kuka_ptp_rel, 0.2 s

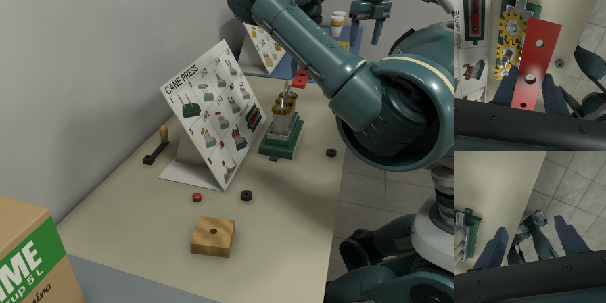R joints 114 73 -89 113 -74 109 -107, 371 -341 253, 1 0 -100, -51 -86 -1, 68. L joints 120 5 -103 90 121 -81 14, 395 -50 221, 0 0 -100, -90 -43 0, 36. Torso joints 338. Base. Camera -116 742 570, 60 -58 -55, -71 -71 -2

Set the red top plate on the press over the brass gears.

R: PTP_REL {A1 0.01, A2 0.06, A3 0.01, A4 0.04, A5 0.01, A6 0.01, A7 -0.01}
L: PTP_REL {A1 -1.28, A2 0.83, A3 -0.47, A4 -2.75, A5 -0.99, A6 -1.07, A7 -3.17}
L: GRIP(23.9)
